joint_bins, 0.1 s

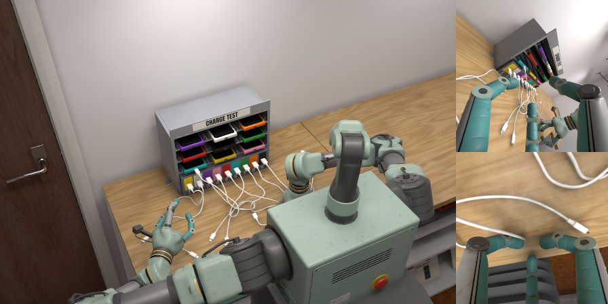R joints 62 34 -81 124 107 -119 -100, 372 -121 4, 0 0 -100, -69 -73 0, 28, tips 0 -23 133, 19 11 133, -19 11 133. L joints 45 79 -91 129 -74 -42 -26, 445 244 150, 82 -58 0, 0 0 100, 56, tips 0 40 147, 29 -17 147, -29 -17 147. Torso joints 392. Base. Camera -544 495 1253, 69 -30 -66, -42 -91 -3

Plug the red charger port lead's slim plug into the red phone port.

128 128 128 128 128 128 128 52 128 128 128 128 128 128 128 128 128 128 128 128 128 128 128 128 90 128 132 128 128 128 128 128 128 128 128 128 128 128
